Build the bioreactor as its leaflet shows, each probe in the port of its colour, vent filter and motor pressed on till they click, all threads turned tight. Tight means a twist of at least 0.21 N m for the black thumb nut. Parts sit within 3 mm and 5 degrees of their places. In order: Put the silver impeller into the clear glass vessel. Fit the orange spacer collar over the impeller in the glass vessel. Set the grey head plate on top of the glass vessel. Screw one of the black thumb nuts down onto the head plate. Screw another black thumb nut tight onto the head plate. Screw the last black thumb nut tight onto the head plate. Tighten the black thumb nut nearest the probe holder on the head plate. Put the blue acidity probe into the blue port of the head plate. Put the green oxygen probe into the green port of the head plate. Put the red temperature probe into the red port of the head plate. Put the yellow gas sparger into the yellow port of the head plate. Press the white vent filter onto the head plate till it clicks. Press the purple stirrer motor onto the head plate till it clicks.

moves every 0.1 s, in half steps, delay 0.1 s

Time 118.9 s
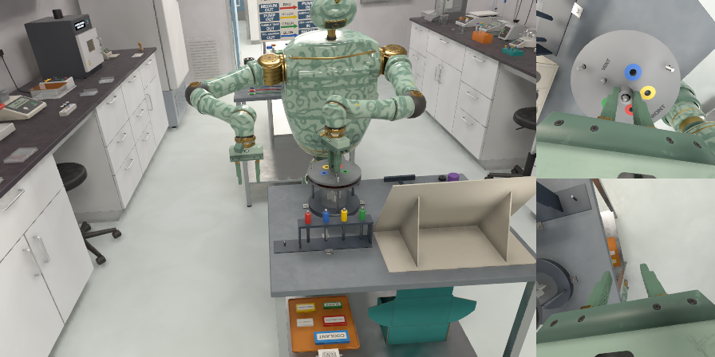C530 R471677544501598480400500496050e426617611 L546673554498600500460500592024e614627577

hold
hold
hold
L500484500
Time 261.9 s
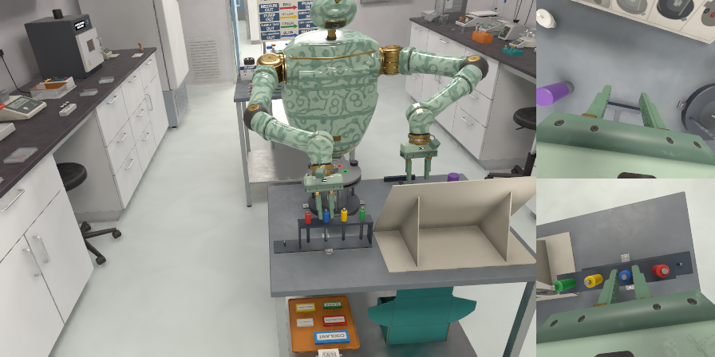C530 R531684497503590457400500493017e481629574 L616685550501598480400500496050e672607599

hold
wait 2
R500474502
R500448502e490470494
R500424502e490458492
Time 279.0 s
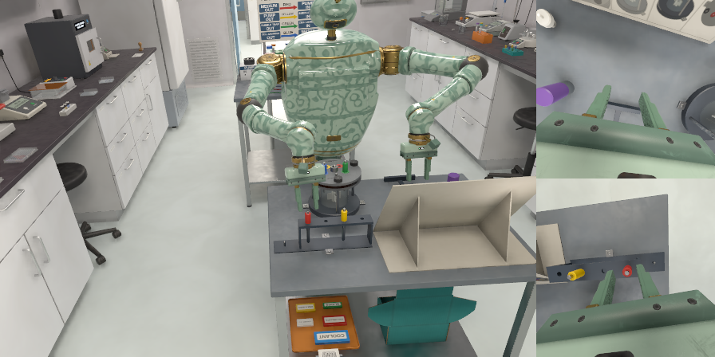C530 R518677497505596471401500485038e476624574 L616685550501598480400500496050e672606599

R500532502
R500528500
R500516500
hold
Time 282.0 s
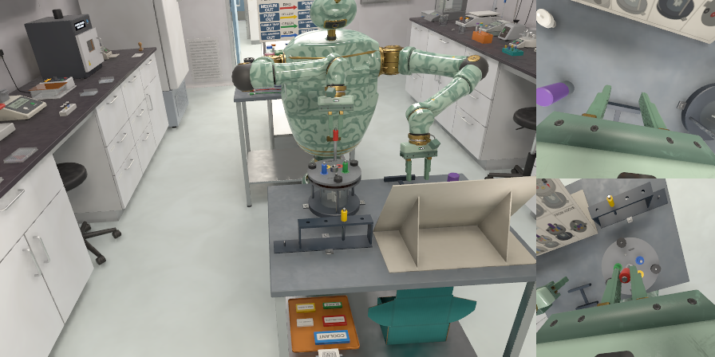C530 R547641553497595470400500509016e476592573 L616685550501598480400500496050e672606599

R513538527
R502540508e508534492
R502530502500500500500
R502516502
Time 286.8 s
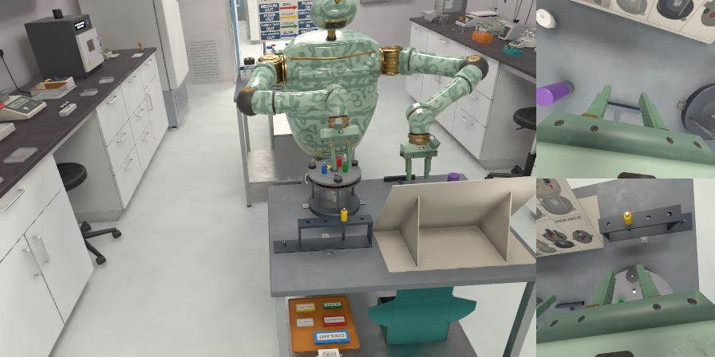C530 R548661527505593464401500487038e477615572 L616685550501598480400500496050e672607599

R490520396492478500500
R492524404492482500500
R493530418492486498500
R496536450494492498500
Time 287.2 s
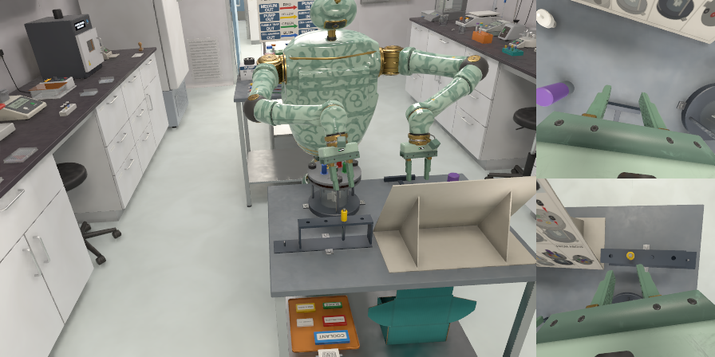C530 R546666504512591461404500472038e483621571 L616685550501598480400500496050e672607599

R499538482496496500500
R500524498
hold
hold
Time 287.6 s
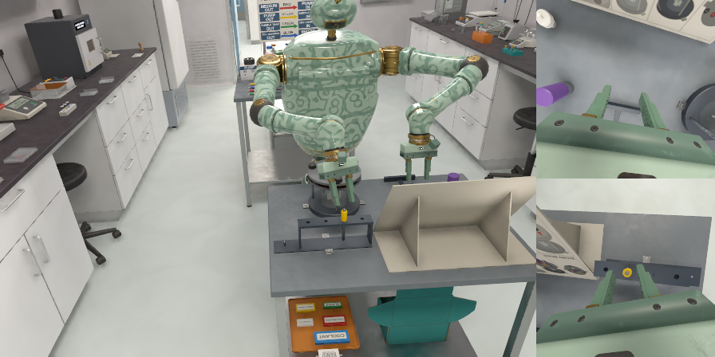C530 R545673497514590459405500468038e487625572 L616685550501598480400500496050e672607599

hold
R500516498
R500532496
R502538498
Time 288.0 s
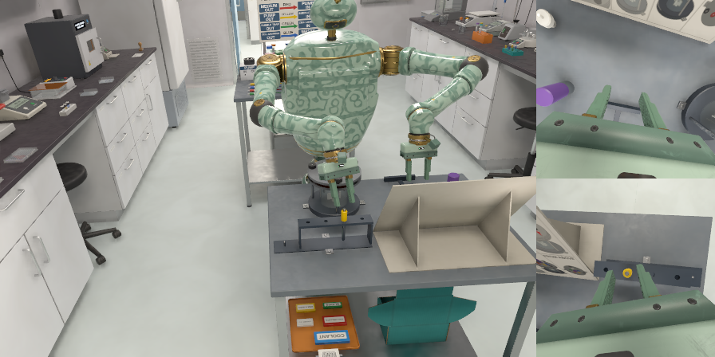C530 R545674497514590459405500468038e487625572 L616685550501598480400500496050e672607599

R502538500
R500536502
R500530502
R500516500
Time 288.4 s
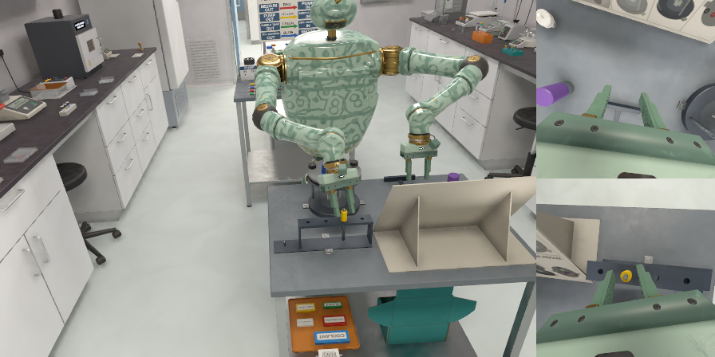C530 R545683497514590459405500468038e489630573 L616685550501598480400500496050e672607599

R498504500
R500498502
R500498502
hold
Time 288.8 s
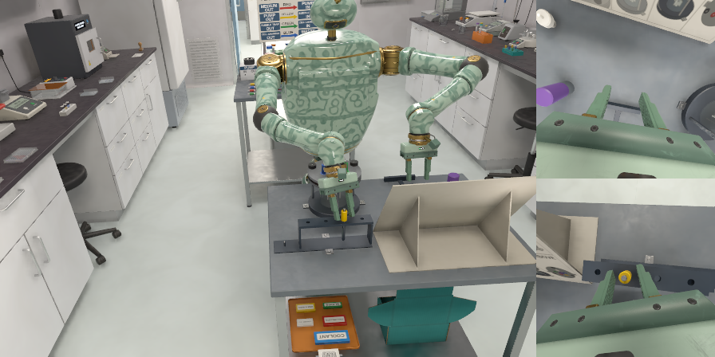C530 R545685497514590459405500468038e489631573 L616685550501598480400500496050e672607599

R500498500500500500462
hold
hold
hold
hold
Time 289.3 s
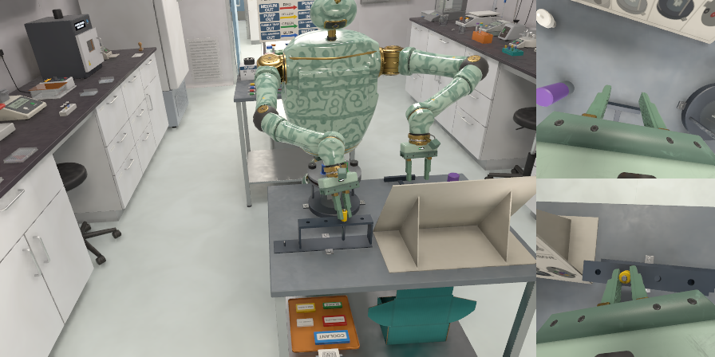C530 R545685497514590459405500468016e489631573 L616685550501598480400500496050e672607599

hold
R500472502
R500444502
R498418502
R498402502
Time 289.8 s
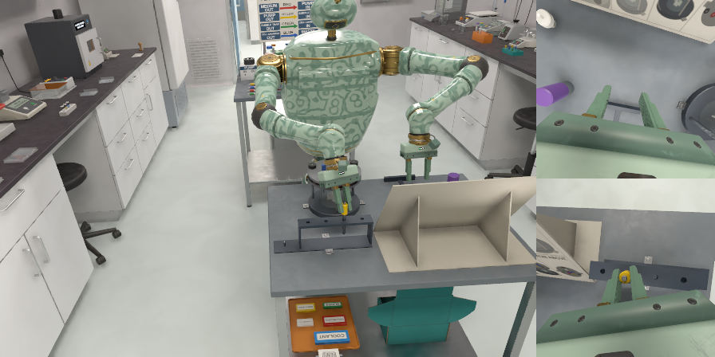C530 R545677497514590459405500468016e488628572 L616685550501598480400500496050e672607599

R500394502e492440492
R500394508500502500500
R497402530
R494414556500504500500
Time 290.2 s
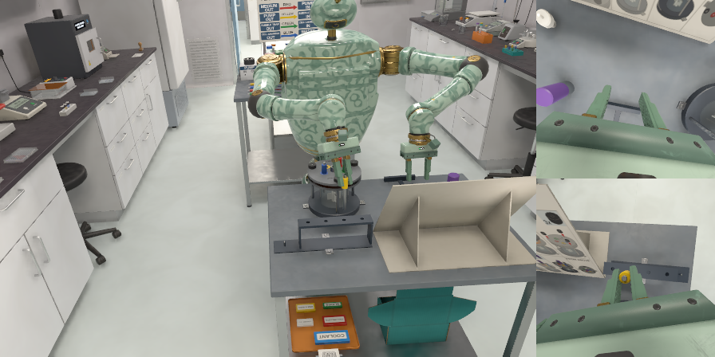C530 R545654498514590458405500469016e486616570 L616685550500598480400500496050e672607599

R493438580
R490462598502504500500
R490476606502504500500
R490482608502504500500
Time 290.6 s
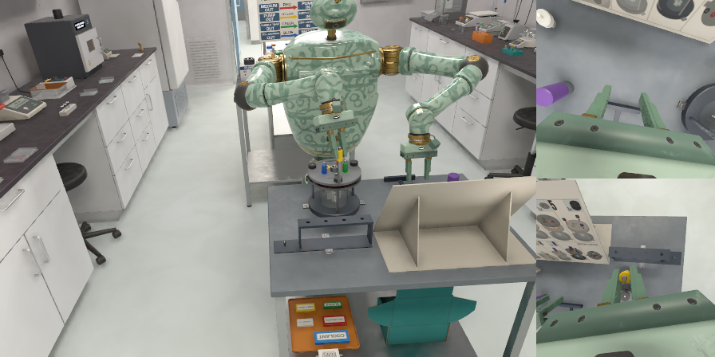C530 R543642517513589457404500472016e475609572 L616685550500598480400500496050e672607599

R490484610502506500500
R490484610504506500500
R492484610504504500500
R492490606502504502500
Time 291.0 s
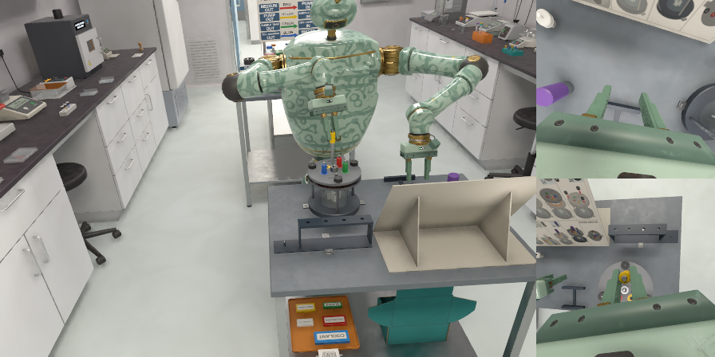C530 R541638540511590457403500475016e466602575 L616685550500598480400500496050e672607599

R490514594502504502500
R493540578502504500500
R496550548
R499548520e498532496
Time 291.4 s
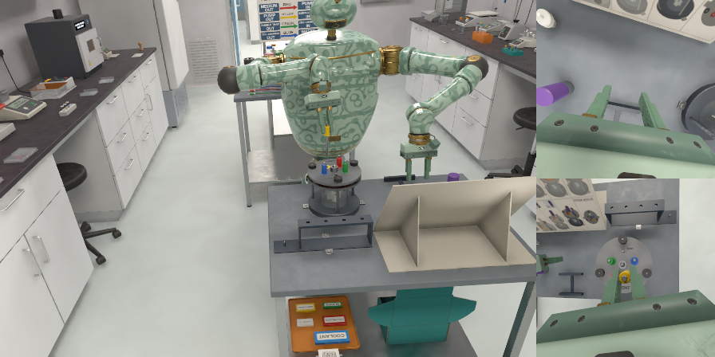C530 R540642559510590457402500478016e463596577 L616685550500598480400500496050e672607599

R500540506e500536496
R500530502
R500516502
hold
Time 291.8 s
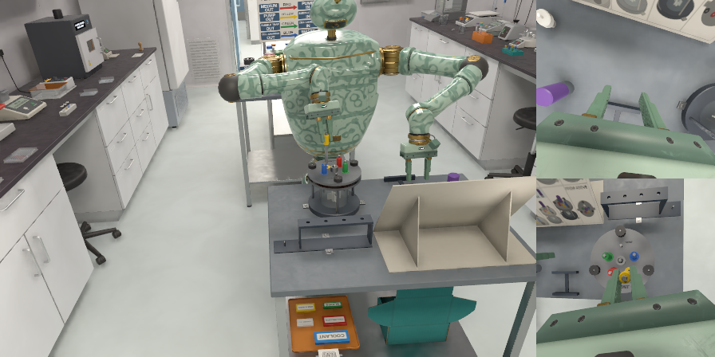C530 R540650560510590457402500478016e463603576 L616685550501598480400500496050e672607599

hold
R500498500
hold
hold
hold
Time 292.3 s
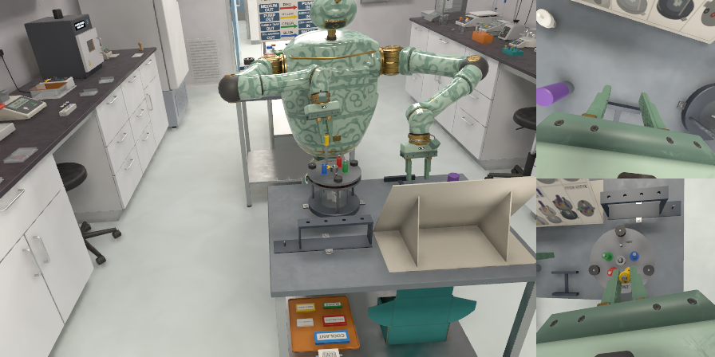C530 R540650560510590457402500478016e462603576 L616685550501598480400500496050e672607599

R500502500
R500506498
R500508498
R500508500
R500508500
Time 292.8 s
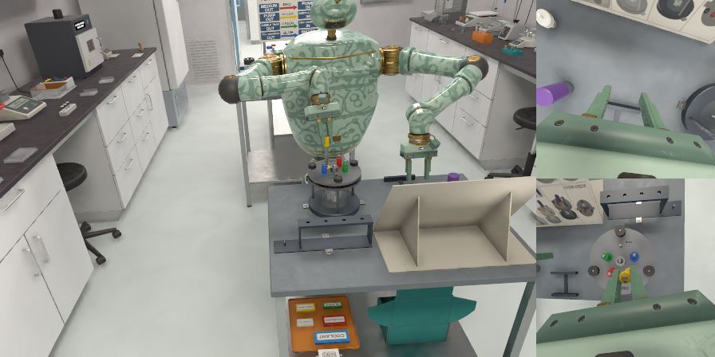C530 R540652559510590457402500478016e462604576 L616685550501598480400500496050e672607599

R500506500
R500506502
R500508502
R500506500
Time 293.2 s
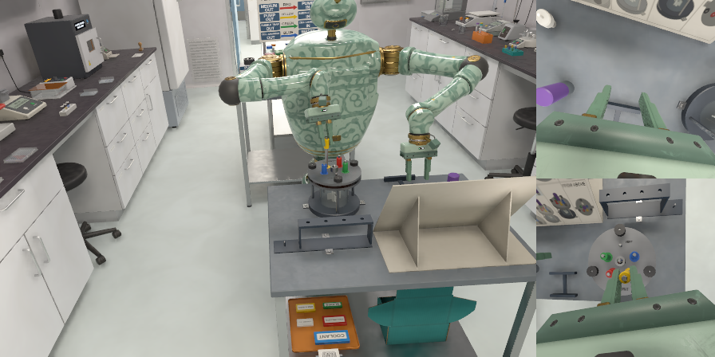C530 R540653559510590457402500478016e462606576 L616685550501598480400500496050e672607599

R500502500
hold
hold
R500518500
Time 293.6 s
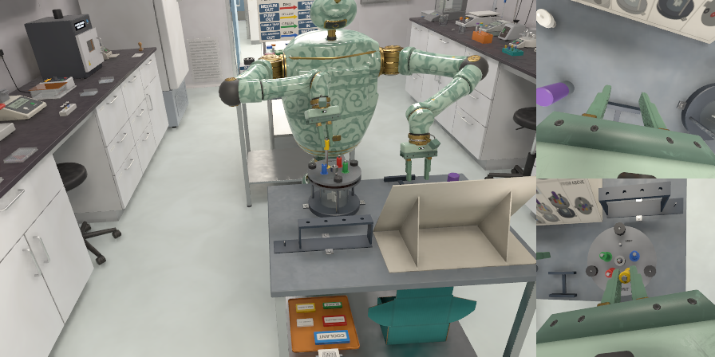C530 R540654559510590457402500478016e463606576 L616685550501598480400500496050e672607599

R500538500
R500550500
R500556500
R500552500
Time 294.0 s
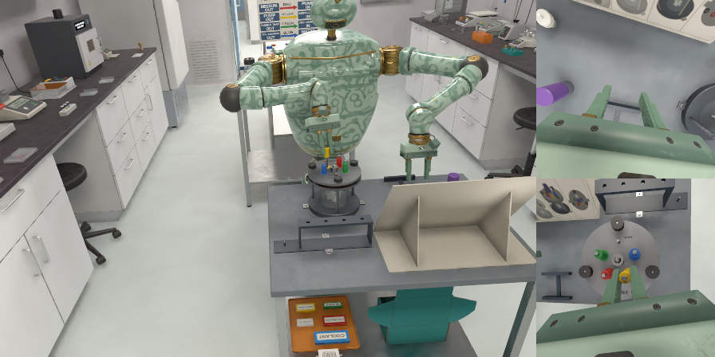C530 R540663559509590457402500478016e463612576 L616685550501598480400500496050e672607599

R500540500
R500528500
R500518500
hold
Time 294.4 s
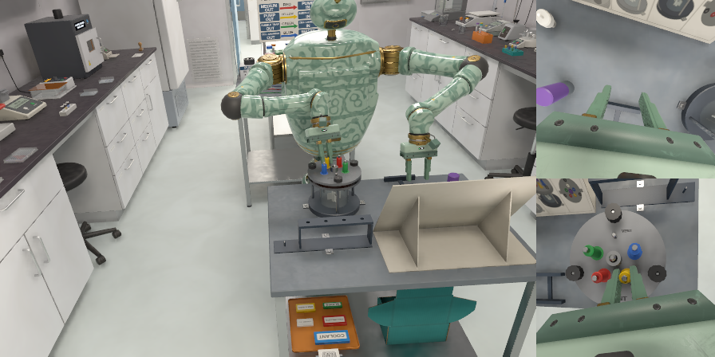C530 R540672559509590457402500478016e463619577 L616685550501598480400500496050e672607599

hold
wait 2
R500500500500500500518 L520502493502496500497
R500496500 L543504482504494500497
R500474500 L563508473506490500500
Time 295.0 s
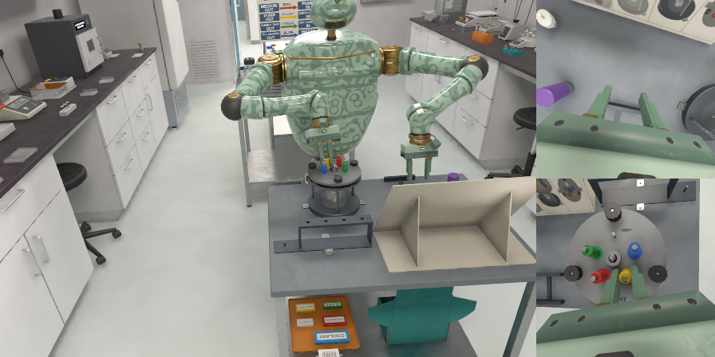C530 R540672559509590457402500478033e463619577 L618685549501598481400500495047e672607599

R496448500500500500516 L577510467506486500500
R474436497504502500500 L583510465508484500500e506500506
R448442490506504502500 L586510463510484500500
R423476483508506502500e434490537 L586510463510482500500
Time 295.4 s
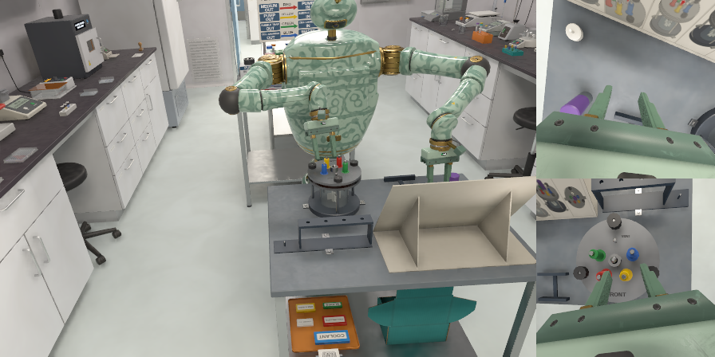C530 R537663559509590458402500479050e460612578 L634688542502599486401500485047e675608602

R405512480510508502500e420518553 L586510463510480500500
R397530478512508502500 L584510463510482500500
R395532478512510502500 L582512463510484502500
R397530478512510502500 L573518469508486502500
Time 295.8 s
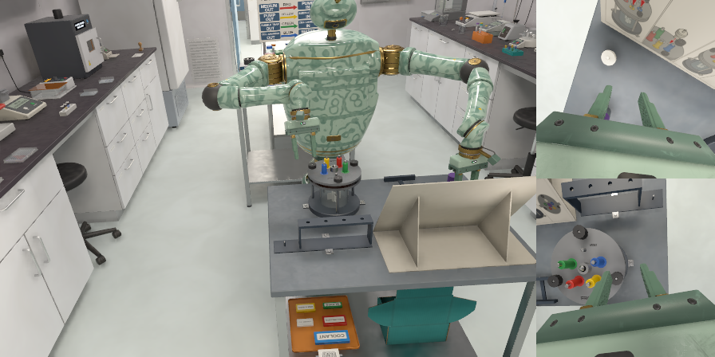C530 R518663554506593465401500484050e444613588 L653690533501600495404500471047e673610600

R397530478512508502500 L559526476506490500500
R397532478512508502500 L535532485502494498500
R397530478510510500500 L510532494
R401528478508508500500 L500518500
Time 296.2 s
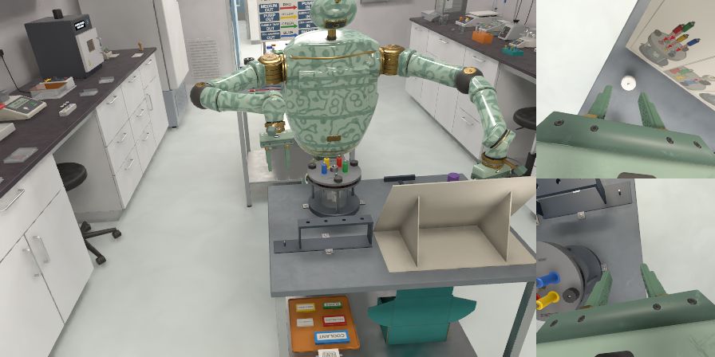C530 R495670549503596474400500490050e432615602 L665696528500600500407500464047e667616595

R407526480508506502500 L500504502500500500500
R427520485506504502500
R450514490504504500500
R474506495
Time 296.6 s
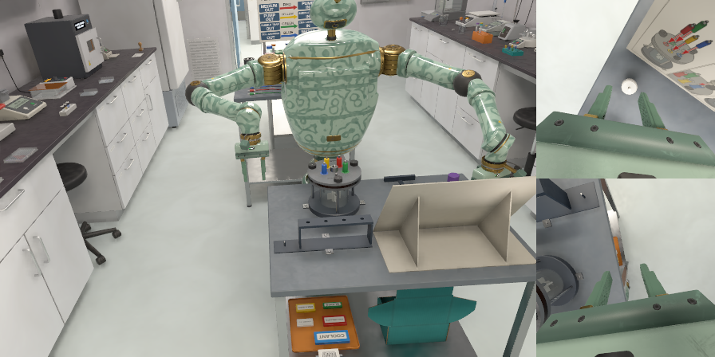C530 R475676545501598479400500495050e426616610 L665698528500600500407500464047e667618595

hold
hold
hold
hold
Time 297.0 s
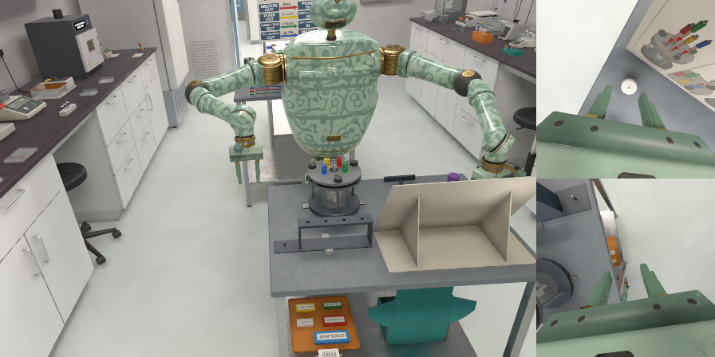C530 R471676544501598480400500496050e426616611 L665698528500600500407500464047e667618595

L500500500
R500500502 L498502498
L496506496
L496506494
L496506496
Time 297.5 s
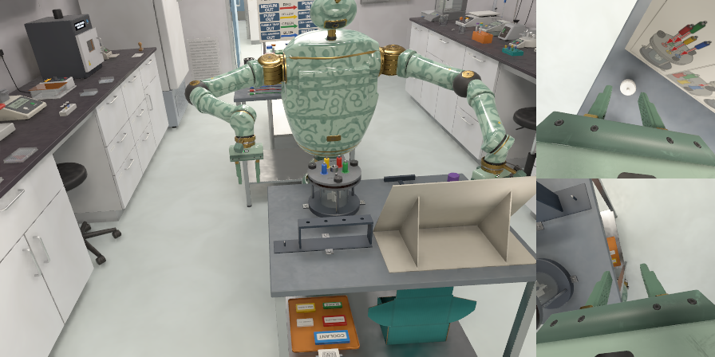C530 R471677544501598480400500496050e426616611 L665699527500600500407500464047e666618594

L498508498
L500510498
L498510500
L498510500
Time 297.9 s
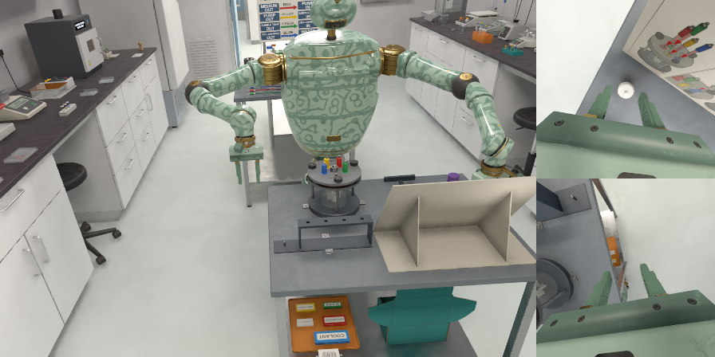C530 R471677544501598480400500496050e426616611 L665701526500600500407500464047e664620593

L500510502
L502510502
L502508502
L500508500
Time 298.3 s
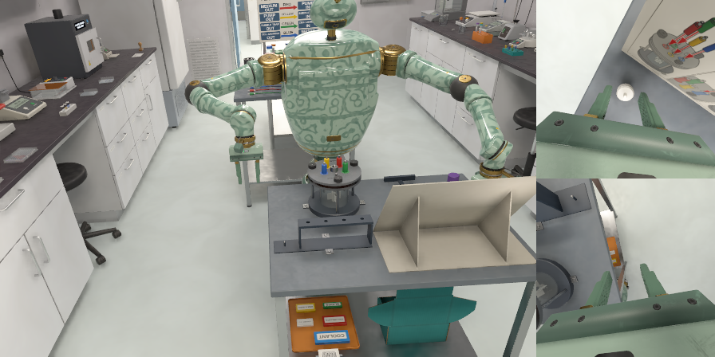C530 R471677544501598480400500496050e426616611 L664704526500600500407500464047e663621593

L500510500
L500510500
L500510502
L498508502
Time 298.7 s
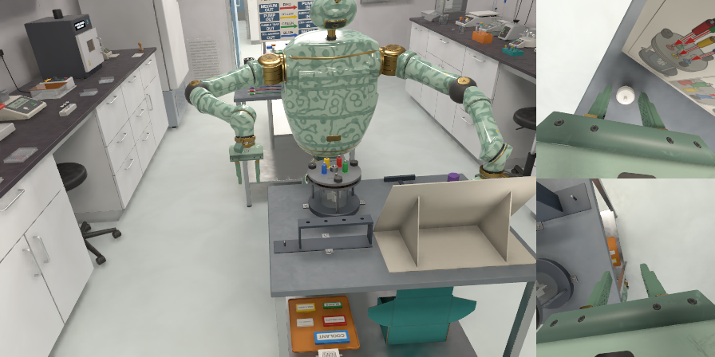C530 R471677544501598480400500496050e426616611 L665706526500600500407500464047e662623592

hold
L500500500
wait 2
L500498500500500500460
L500498500500500500460
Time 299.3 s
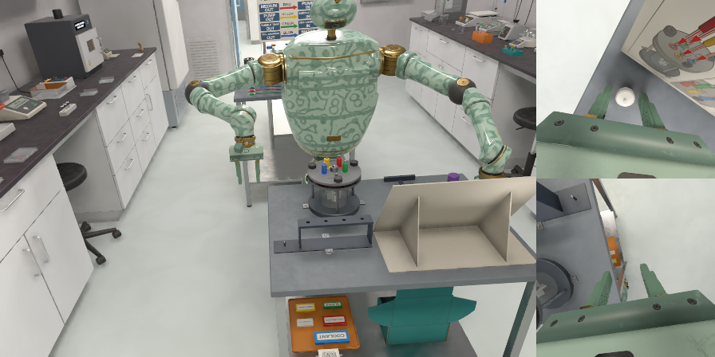C530 R471677544501598480400500496050e426616611 L664707526500600500407500464047e662624592

L500498500500500500460
L500500502498500500490
L500500502498500500490
L502500502500500500490
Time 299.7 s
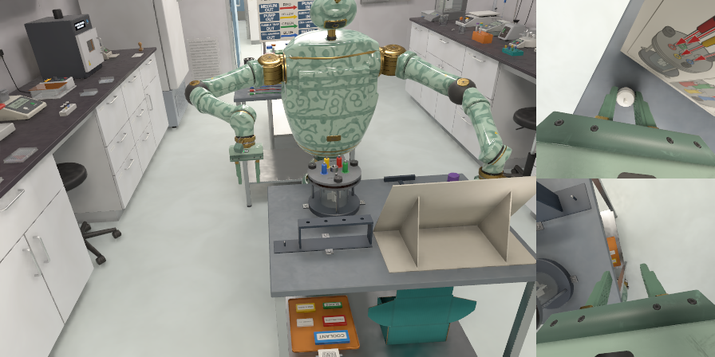C530 R471677544501598480400500496050e426616611 L664707526500600500407500464028e662624592

hold
hold
hold
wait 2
L498474500500502500500
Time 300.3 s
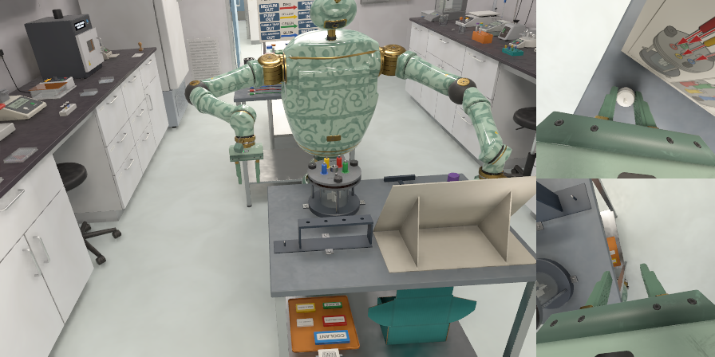C530 R471677544501598480400500496050e426616611 L665707526500600500407500464028e662624592

L492446502
L476426505500504500500e524448509
L456418508500506500500
L431430511502506500500
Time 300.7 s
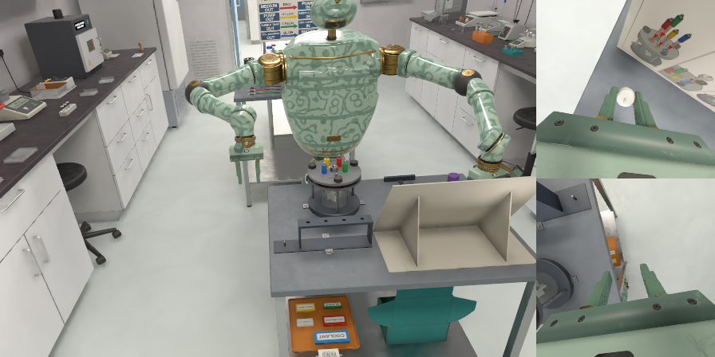C530 R472677544501598480400500496050e426616611 L661695527501600499406500466028e666617594

L411450512502508502500
L401462514500510502500
L399468516500510500500
L397472516502510500500e475472481
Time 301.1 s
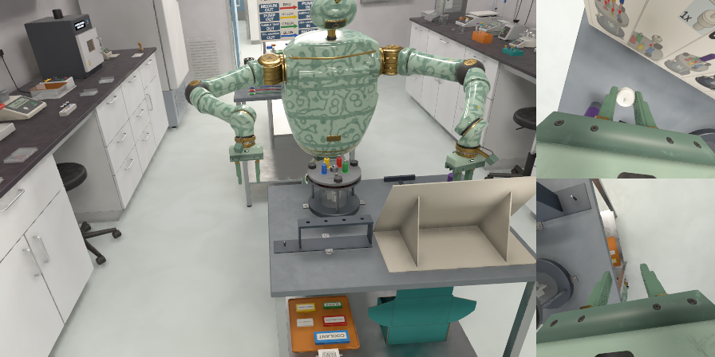C530 R471677544501598480400500496050e426616611 L641684530501600499404500473028e667608594

L395472514502510502500
L395470514500510502500
L397470516500510500500
L399472518500510500500
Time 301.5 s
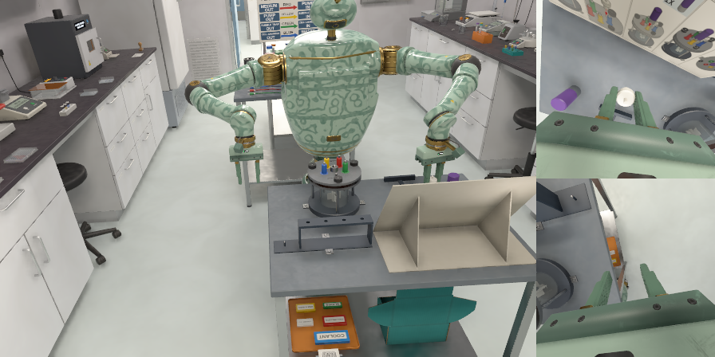C530 R471677544501598480400500496050e426616611 L619678533501600500402501480028e660603589

L397472516500512502500
L397470516500512502500
L397470516500510502500
L397470516500510502500
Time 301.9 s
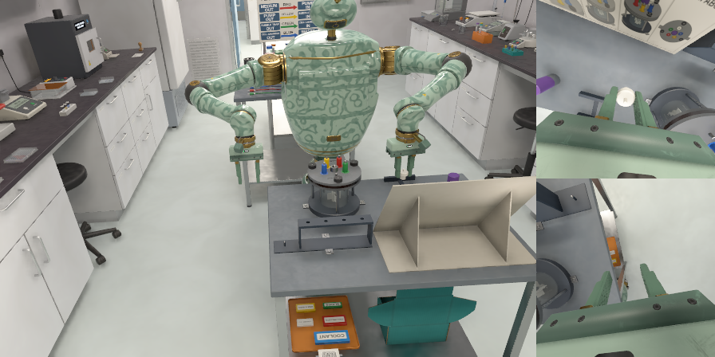C530 R471677544501598480400500496050e426616611 L596672537501600500401501489028e650599583

L397472516500510500500
L399472516500510500500
L399470516500510502500
L399470518500508502500e420480489
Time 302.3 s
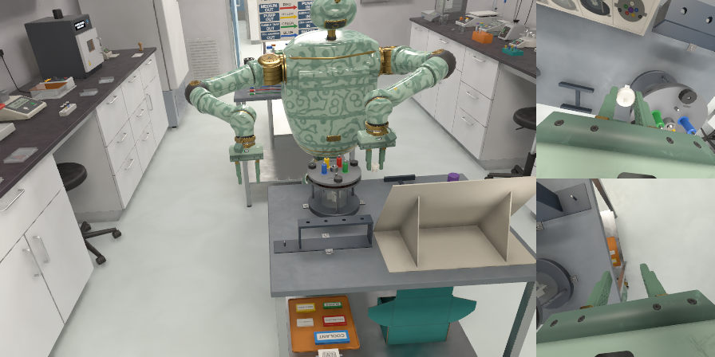C530 R471677544501598480400500496050e426616611 L573665540501600500400501496028e634595578

L399472518500508500500e418480495
L401478516500508500500
L411488514500506502500
L444510510498504502500
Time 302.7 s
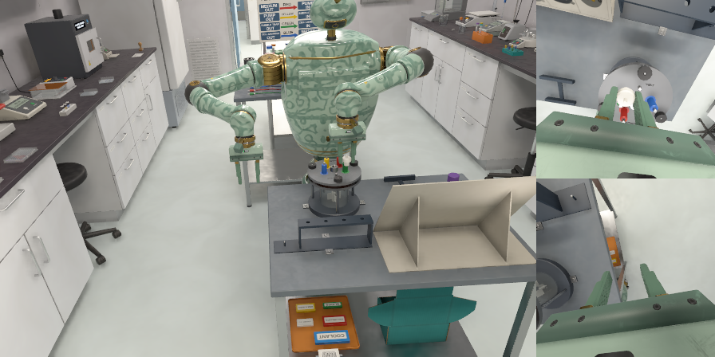C530 R471677544501598480400500496050e426616611 L551660543501600500400501502028e616592576

L476532505
R502498500 L496536502500502500500
L500528500500502500500
L500514500
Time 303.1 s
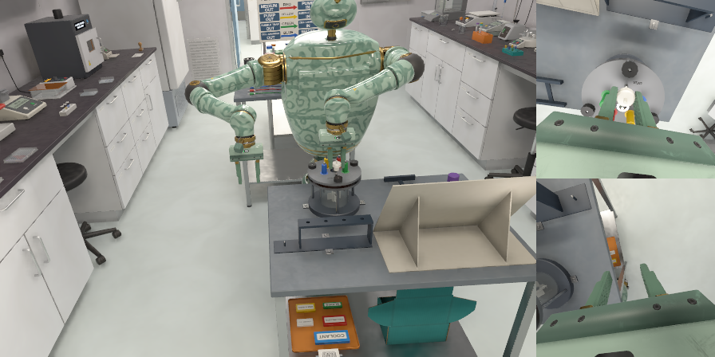C530 R472677544501598480400500496050e426616611 L546666544500600500400500504028e608595576

hold
L502500502
hold
hold
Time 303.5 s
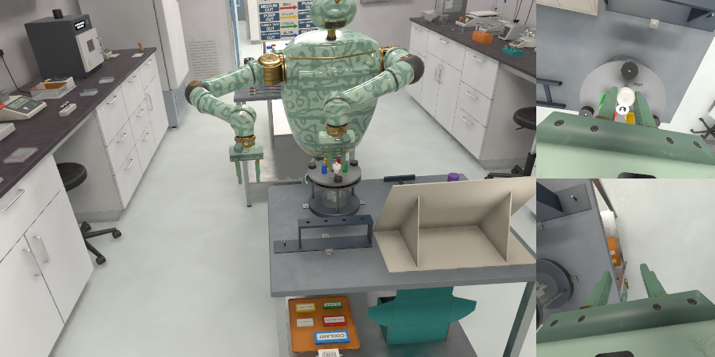C530 R471677544501598480400500496050e426616611 L546668544500600500400500504028e609597576

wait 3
L502500500
hold
hold
L500498502
hold
hold
L500504500
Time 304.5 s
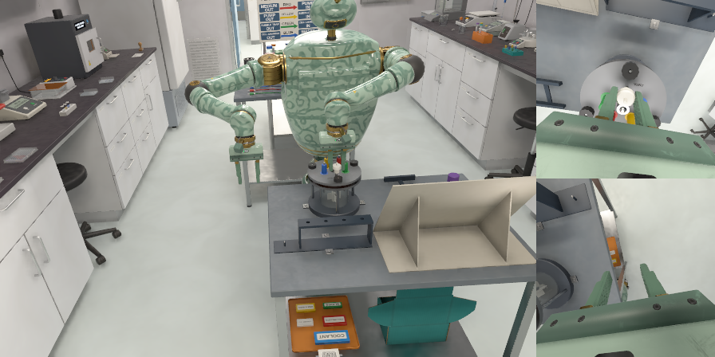C530 R471677544501598480400500496050e426616611 L546668544500600500400500504028e609597576

L498508500
L498510502
L500508502
L500508502
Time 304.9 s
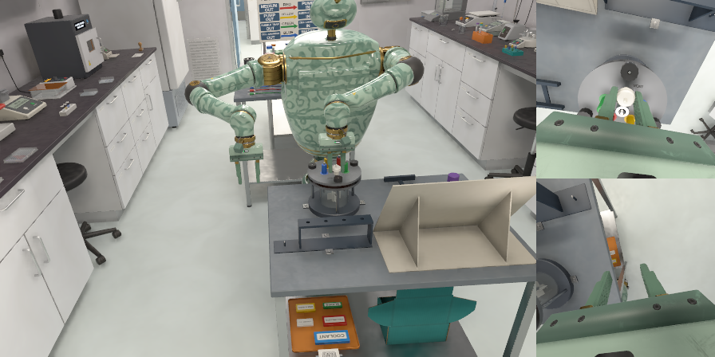C530 R471677544501598480400500496050e426616611 L546670544500600500400500504028e608598576

L500508500
L500510500
L500510502
L502508502
